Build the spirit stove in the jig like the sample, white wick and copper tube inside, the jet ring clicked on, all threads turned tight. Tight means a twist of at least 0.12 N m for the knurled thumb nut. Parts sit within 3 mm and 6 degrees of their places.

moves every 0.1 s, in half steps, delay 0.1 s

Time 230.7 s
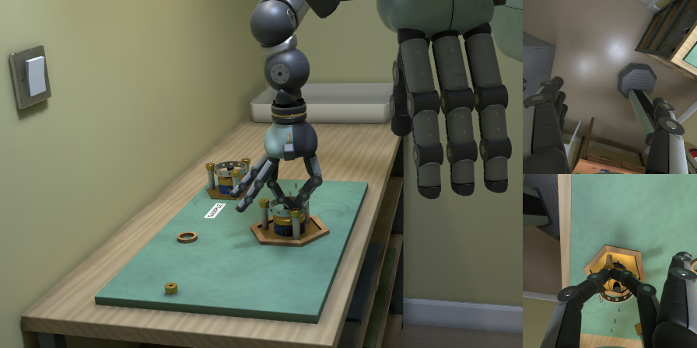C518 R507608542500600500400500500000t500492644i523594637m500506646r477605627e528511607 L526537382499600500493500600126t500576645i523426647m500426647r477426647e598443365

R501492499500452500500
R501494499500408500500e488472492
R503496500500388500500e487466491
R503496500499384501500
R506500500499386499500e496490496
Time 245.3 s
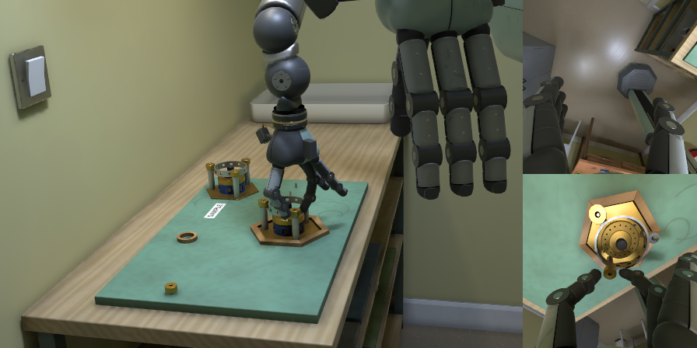C518 R507611542500600500578500562025t500478645i523599632m500521647r477598633e524500602 L526537381499600500493500600126t500576645i523426647m500426647r477426647e598443365

Rt500504500m500495500
Rt500506500m500498500
Rt500506500m500500499
Rt500507497i500499501m500489496r500501499
Rt500519490i500496503m500469484r500498502
Rt500530482i500494505m500454469r500495504
Rt500526485i500494505m500460474r500492506
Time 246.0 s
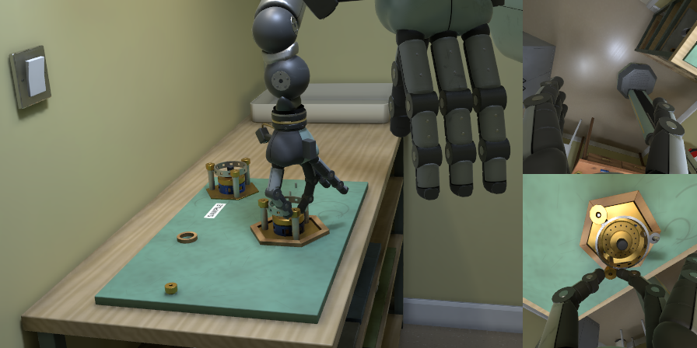C518 R507611542500600500578500562014t500484645i523602630m500516646r477601631e524500602 L526537381499600500493500600126t500576645i523426647m500426647r477426647e598443365

Rt500520490i500494505m500468482r500493506
R500498503t500523488i500494505m500464479r500494505
R500498503500520500500t500526486i500493505m500460475r500493504
R500498503501558501500t500529483i500493505m500456470
R502498504501584501500t500532480i500496503m500453465r500497502
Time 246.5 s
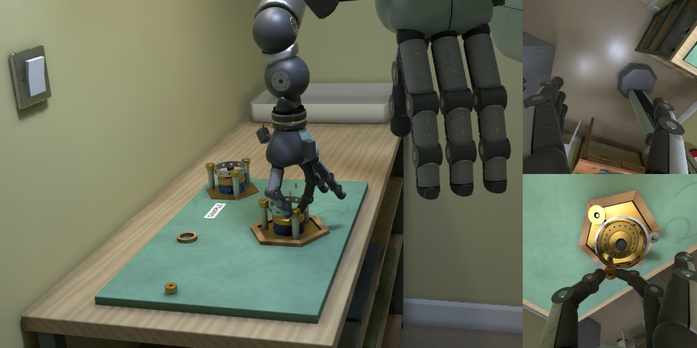C518 R507611542500600500581500558012t500485644i523593637m500515646r477592638e524500602 L526537381499600500493500600126t500576645i523426647m500426647r477426647e598443365

R502498504499592501500i500496502e506512502
R503498503499574501500i500499500
R503498503500536500500t500531481
R503498503500510500500i500497502
Ri500494503
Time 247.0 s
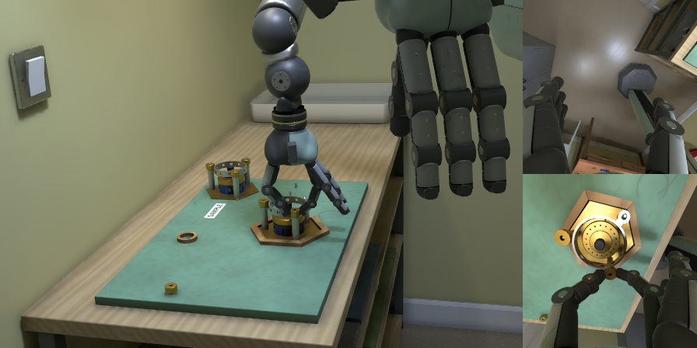C518 R507611542500600500600500500012t500485644i523587641m500515646r477586642e525503604 L526537382499600500493500600126t500576645i523426647m500426647r477426647e598443364

hold
Rt500517492i500499500m500473486r500501499
Rt500501500i500505497m500499500r500501500
Rt500499500m500500501
Ri500504498m500501500r500501499
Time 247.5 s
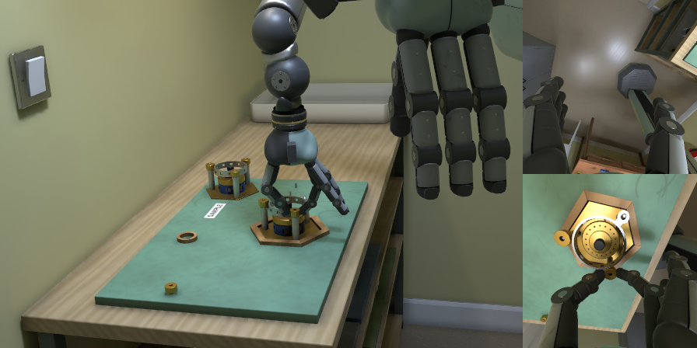C518 R507611542500600500600500499015t500484645i523585642m500516646r477586642e525503604 L526537381499600500493500600126t500576645i523426647m500426647r477426647e598443364

Rt500500499
Rt500499499i500502499m500500499
Rt500496499m500503499r500502499
Rm500504499
Rt500496500m500503500
Rm500501500
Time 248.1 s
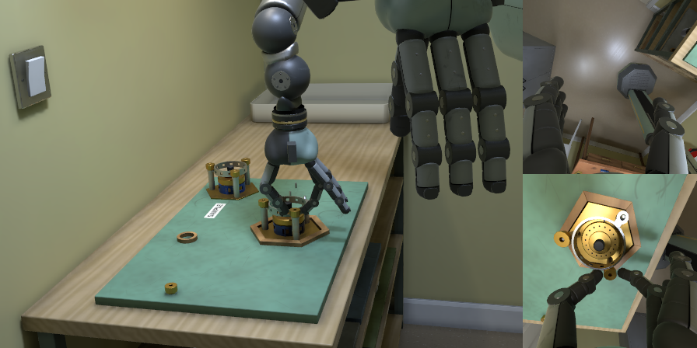C518 R507611542500600500600500499022t500480644i523588640m500520646r477588641e525503604 L526537382499600500493500600126t500576645i523426647m500426647r477426647e598443364

R501498501500480500500
R501498501500444500500
R500500500500418500500i500503498r500502499
R501500501500410500500i500508494r500508494e493486493
R501498501500428500500t500500501i500511492m500500501
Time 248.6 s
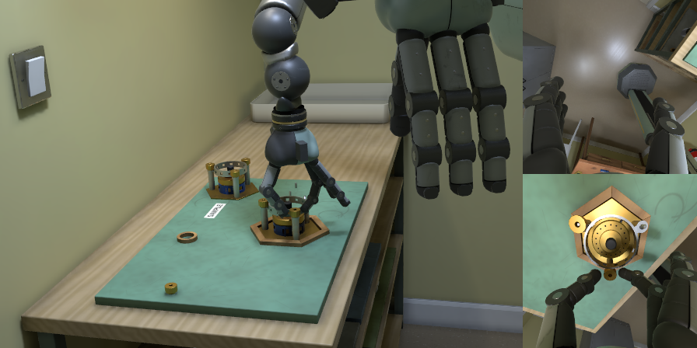C518 R507612542500600500587500550025t500478644i523591638m500520646r477590639e524501603 L526537382499600500493500600126t500576645i523426647m500426647r477426647e598443365

R503498500500466500500i500510493r500505496
R500498503t500500501r500504497
Rr500504497
Rm500501500
Rt500503500i500503497m500496500r500510492
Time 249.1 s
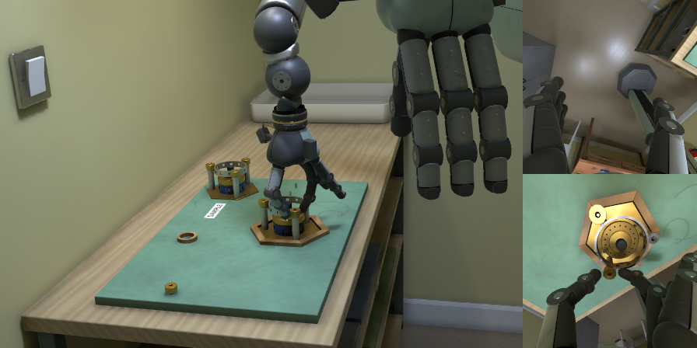C518 R507611542500600500578500562025t500478645i523600632m500520647r477593637e524500602 L526537381499600500493500600126t500576645i523426647m500426647r477426647e598443365

Rt500505500i500503497m500495500
Rt500505500m500495500
Rt500505500m500495500
R499500504t500503500m500499500
Rt500513495i500502498m500481492r500500499
R499500504t500525487i500499501m500463478r500497503
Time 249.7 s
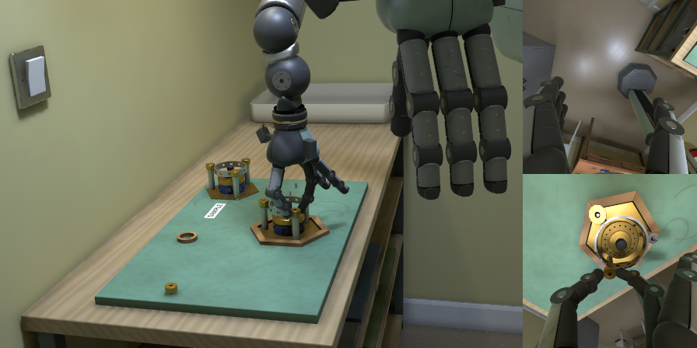C518 R507611542500600500578500562016t500482645i523599632m500516647r477601630e524500602 L526537381499600500493500600126t500576645i523426647m500426647r477426647e598443365

Rt500533479i500496503m500452463r500494505
Ri500494505m500454465r500493505
R499498504t500532480i500493505m500453464r500493505
R499498504499520501500t500532481i500493505m500453465r500493505
R499498504499558501500r500493504
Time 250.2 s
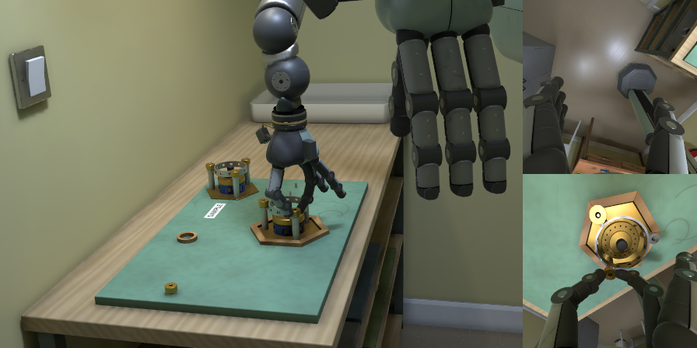C518 R507611542500600500579500561012t500485644i523593637m500514646r477592637e524501603 L526537381499600500493500600126t500576645i523426647m500426647r477426647e598443365

R499498504501584501500i500495503r500493504
R499498504501594501500e501508501
R500498503501576501500i500497502r500494503
R501498499499538501500i500496502r500494503
hold
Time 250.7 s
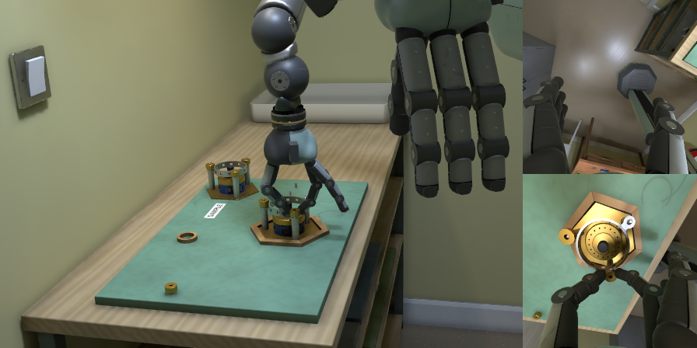C518 R507611543500600500600500504011t500485644i523587641m500514646r477585642e525502603 L526536382499600500493500600126t500576645i523426647m500426647r477426647e598442364

Ri500498501r500495502
R501498501500504500500i500498501
hold
hold
Rt500517492m500472486
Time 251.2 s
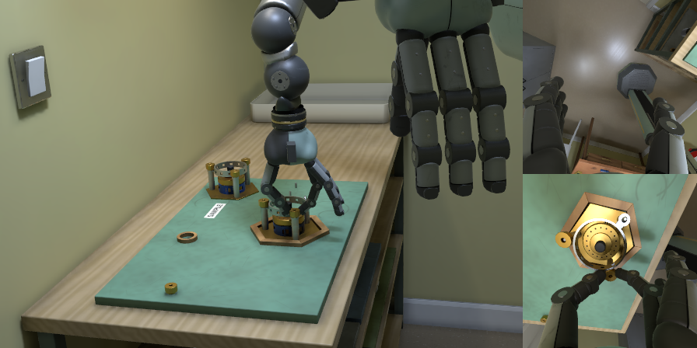C518 R507611543500600500600500499012t500485644i523582643m500515646r477577645e525503604 L526537382499600500493500600126t500576645i523426647m500426647r477426647e598443364

Rt500499500i500501499m500499500r500501500
Rm500500501
Rm500500499
R501500501t500499500i500501500m500499499
Rm500500499
Rt500496500m500502499
Rt500495500m500503499
Rt500495500
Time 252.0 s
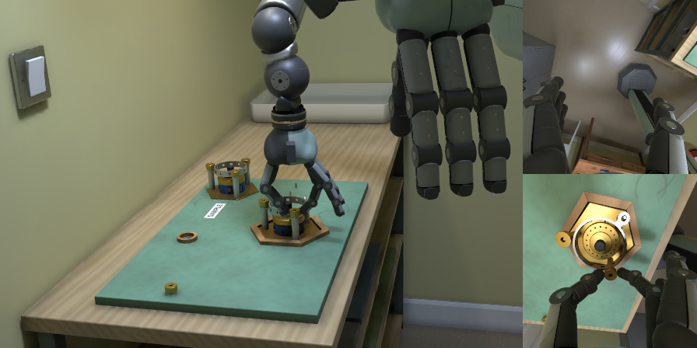C518 R507611542500600500600500498019t500482644i523584643m500519646r477579645e525503604 L526537381499600500493500600126t500576645i523426647m500426647r477426647e598443364

Rt500496500m500501500
Rt500497500
hold
hold
R501482501t500494500i500509494m500504500r500511494
R500466500t500493501i500514491r500514492
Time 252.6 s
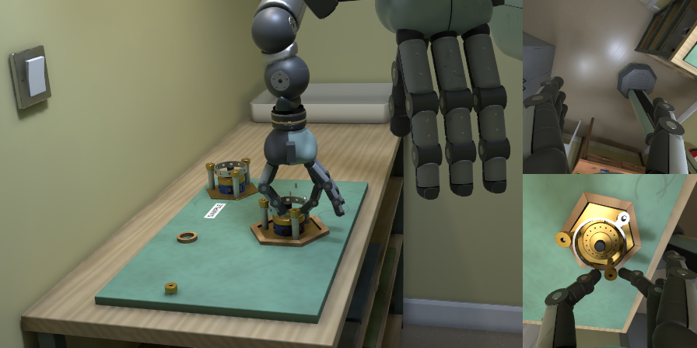C518 R507611542500600500600500498025t500478644i523584643m500520646r477579645e525503604 L526537382499600500493500600126t500576645i523426647m500426647r477426647e598443364

R488460489500502500500t500495501i500514490r500516491
R475464477500504500500t500499501i500510492r500513491
R454476459500508500500t500501500i500507494r500511492
R434490444500512500500t500502500i500505496e455492439
R425502436500514500500r500505496
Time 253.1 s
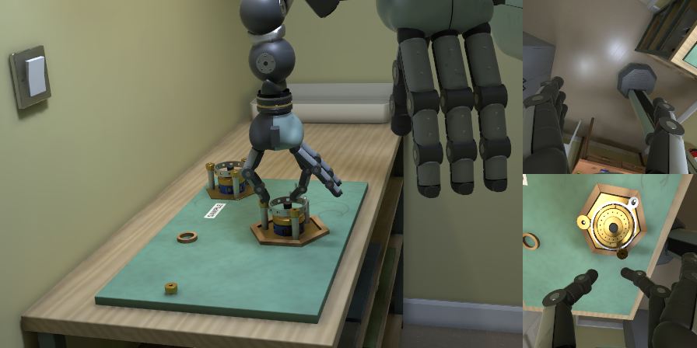C518 R497603534500600500600500492033t500473645i523601630m500524646r477600631e519498596 L526537382499600500493500600126t500576645i523426647m500426647r477426647e598443364

R423510437500514500500
R424514438499516501500
R426514439500516503500
R428512439500516503500
R427512438499516501500
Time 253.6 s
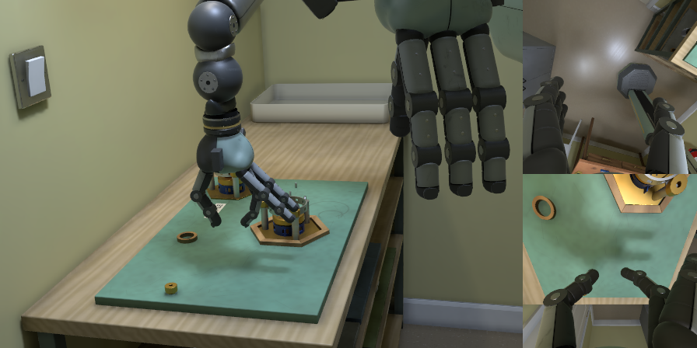C518 R478606519500600500598500479032t500474645i523602630m500524646r477602629e510501579 L526537381499600500493500600126t500576645i523426647m500426647r477426647e598443365

R427518438499516501500
R427520441500514503500i500500499
R433528446500512503500
R444534455500510503500i500501499
R464534474501506501500i500504496
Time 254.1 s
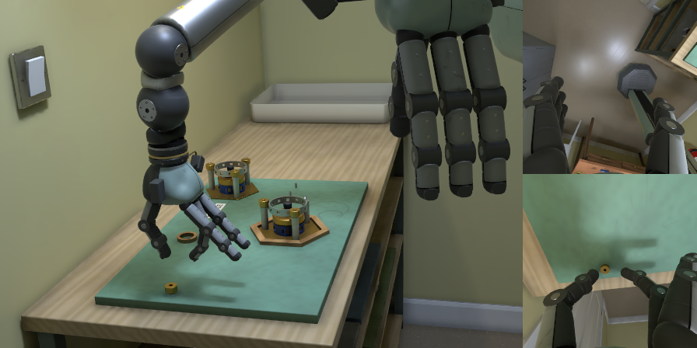C518 R458613502500600500594500467032t500474645i523600632m500524646r477602629e506508553 L526537381499600500493500600126t500576645i523426647m500426647r477426647e598443365

R482528490499504501500i500504496
R496516502
R502504504i500502498
hold
hold
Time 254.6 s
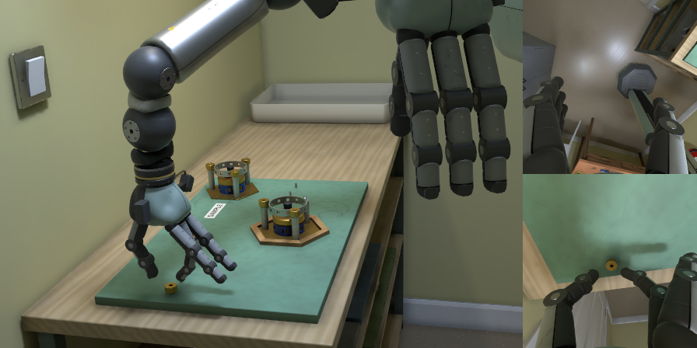C518 R455618499500600499593500464032t500474645i523599632m500524646r477602629e506514542 L526537382499600500493500600126t500576645i523426647m500426647r477426647e598443365

R504504501501500501500
R507510504
R509514505
R506514505
R504514504
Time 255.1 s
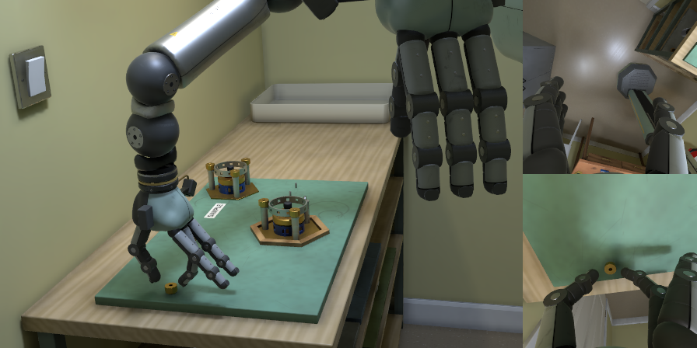C518 R455620499500600500593500464032t500474645i523599632m500524646r477602629e507515542 L526537381499600500493499600126t500576645i523426647m500426647r477426647e598443365

R503512503
hold
R504500501
hold
hold
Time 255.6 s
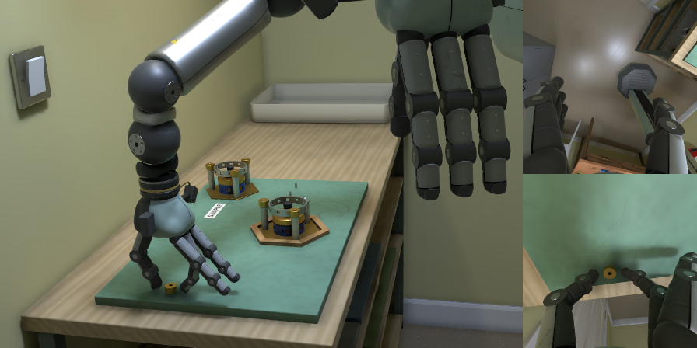C518 R456623499500600500593500464032t500474645i523599632m500524646r477602629e507517542 L526537381499600500493499600126t500576645i523426647m500426647r477426647e598443365

R502498504
hold
R503500503t500503500m500498500
R504502501t500504500m500496500
Rt500504500
Rt500504500m500496500
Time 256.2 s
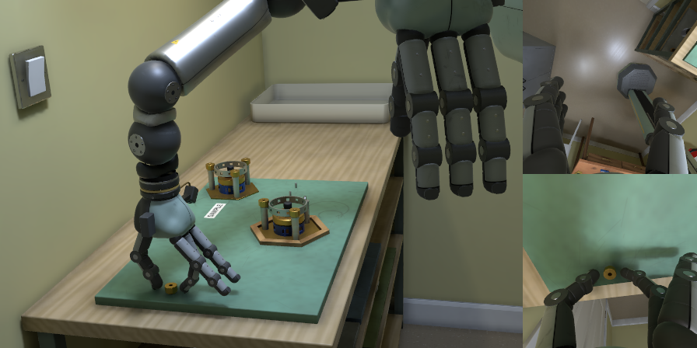C518 R456623499500600500593500464028t500477645i523599632m500522646r477602629e507517542 L526537381499600500493500600126t500576645i523426647m500426647r477426647e598443365

Rt500504500m500496500
Rt500504500m500496500
Rt500504500m500496500
Rt500504500m500496500
Rt500504500m500496500
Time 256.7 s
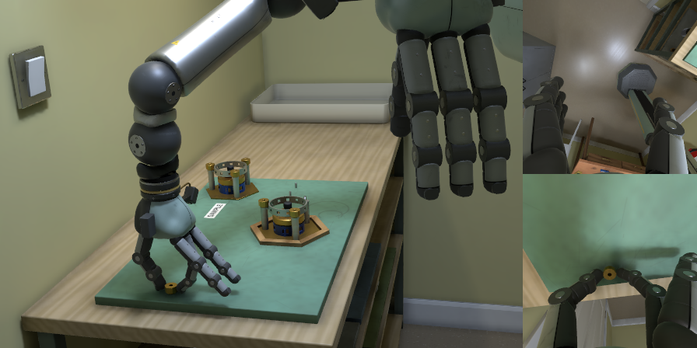C518 R456623499500600500593500464018t500481645i523599632m500517646r477602629e507517542 L526537381499600500493500600126t500576645i523426647m500426647r477426647e598443365

Rt500501500m500498500
Rt500503499i500502498m500494498r500499501
Rt500507497i500498501m500489495r500495504
R503490503t500508497i500495504m500488495r500492506
R504474504t500509497i500494505m500487495r500493506
R514454515500502500500i500496503r500494505e492466530
R530442532i500497502r500493505e491452561
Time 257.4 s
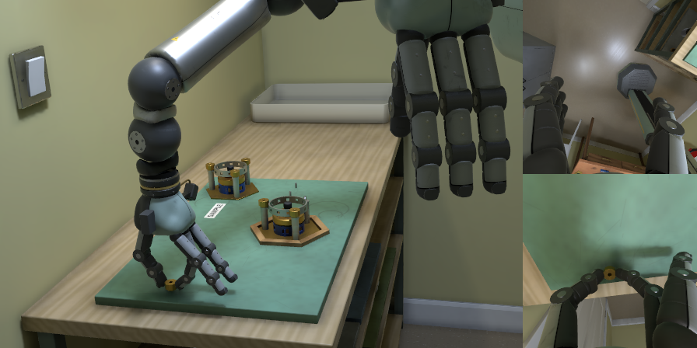C518 R456621500500600500593500464014t500483645i523593637m500515646r477596635e507515543 L526537381499600500493499600126t500576645i523426647m500426647r477426647e598443365

R546444551499504499500
R560456564499504499500i500498501
R568468574500504500500i500497502r500495503
R571480574500506500500i500497502r500494503
R572486575500506497500i500496502
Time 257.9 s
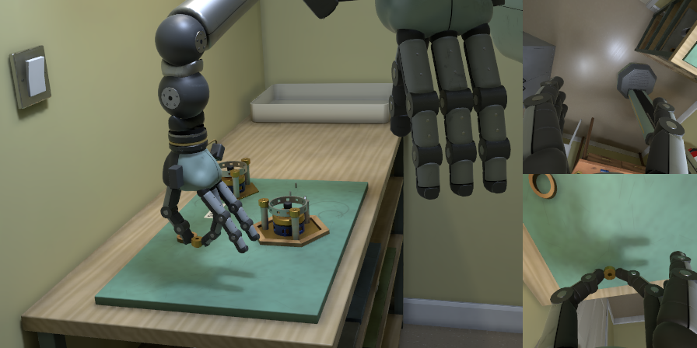C518 R468608513499600500592501461014t500483645i523589640m500515646r477588640e507505568 L526537382499600500493499600126t500576645i523426647m500426647r477426647e598443365

R572488575500506497500i500498501r500496502
R571486574500506500500i500499501r500495502
R571486574500506500500i500497501
R570488575500506497500i500498501r500496502
R571488577500506497500i500500499r500497501e550486574
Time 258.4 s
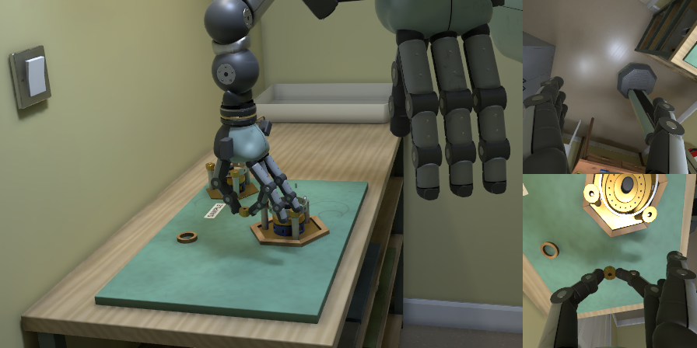C518 R487605533499600500590501456014t500483645i523586642m500515646r477580644e518503593 L526537381499600501493499600126t500576645i523426647m500426647r477426647e598443365

R571488577i500498501
R572490575500504500500
R569498572500504500500i500495502
R565508568501504499500
R550518552
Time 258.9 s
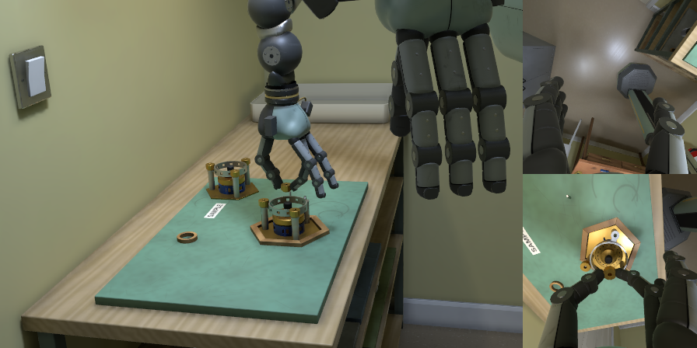C518 R506603554499600500588501452014t500483645i523582644m500515646r477577645e535501614 L526537382499600500493499600126t500576645i523426647m500426647r477426647e598443365

R530526529i500498501
R512522511
R503510503500502500500
hold
R503498500500500500500
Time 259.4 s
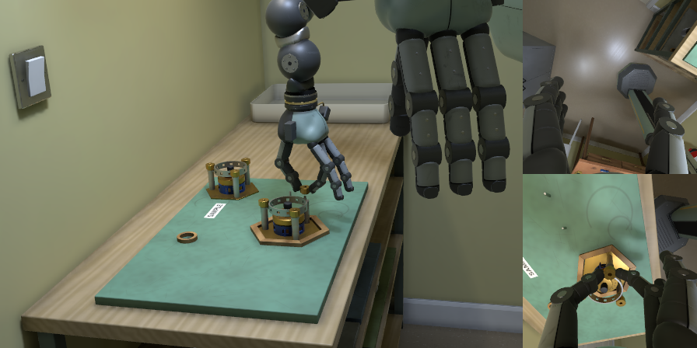C518 R513608561500600500587500451014t500483645i523578645m500515646r477577645e542503620 L526537382499600500493500600126t500576645i523426647m500426647r477426647e598443365

hold
R503500500
R501502499
R501506499
R501508499
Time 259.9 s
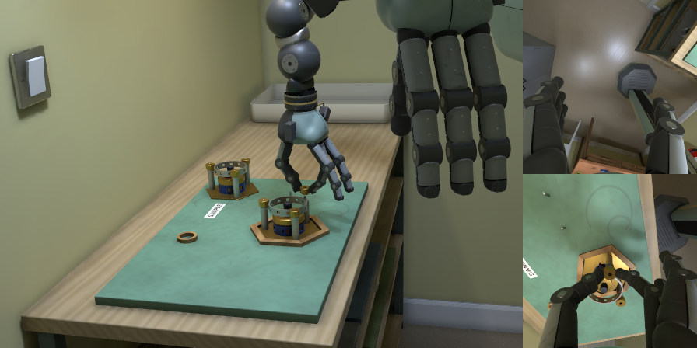C518 R513608561500600500587500451014t500483645i523578645m500515646r477577645e542503620 L526537382499600500493500600126t500576645i523426647m500426647r477426647e598443365

R501508501
R501506501
R503506500
hold
R503502500500518500500
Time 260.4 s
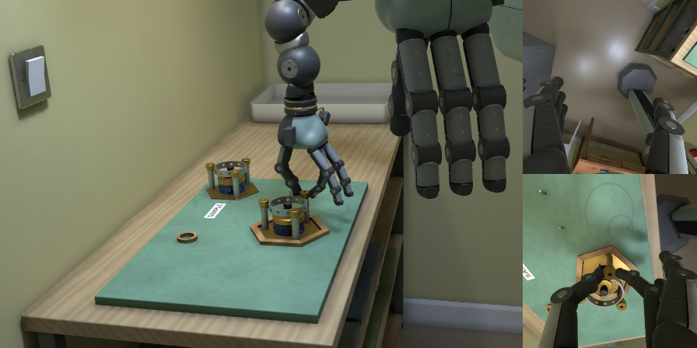C518 R513610561500600500587500451014t500483645i523578645m500515646r477577645e541504619 L526537382499600500493500600126t500576645i523426647m500426647r477426647e598443365

R503500500500550500500
R503500500500572500500e499502499
R503500500500580500500
R503500500500562500500
R503500500500530500500
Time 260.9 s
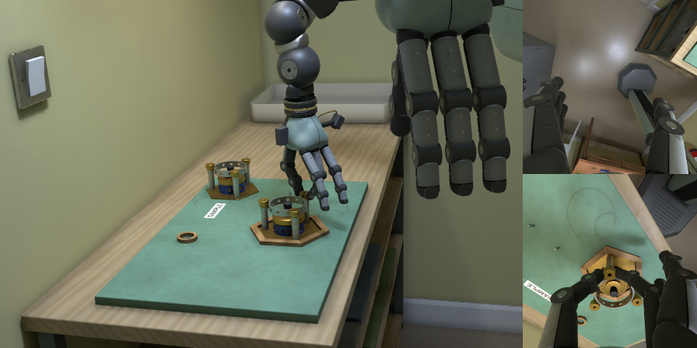C518 R513611561500600500556500417014t500483645i523578645m500515646r477577645e542505619 L526537382499600500493500600126t500576645i523426647m500426647r477426647e598443365

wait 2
Rt500507497m500491497
Rt500502499m500497499
Rt500499500m500501500
hold
Rt500499500m500501500
Rt500499500m500501500
Rt500497500i500502499m500503500r500502499
Rt500496500m500503500
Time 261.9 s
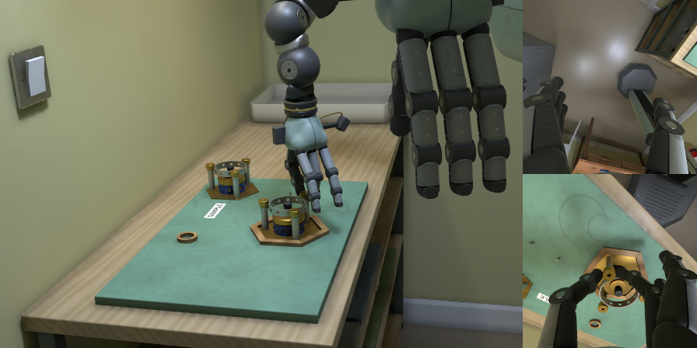C518 R513611561500600500544500410020t500480645i523578645m500517646r477578645e542505619 L526537382499600500493500600126t500576645i523426647m500426647r477426647e598443365

hold
Rt500498500i500510495m500502500r500510495
Ri500516491m500502500r500513493
R501496501i500518488r500517490
R501492501r500512492
R503486500i500509493r500510493
R503484500i500506495r500508494
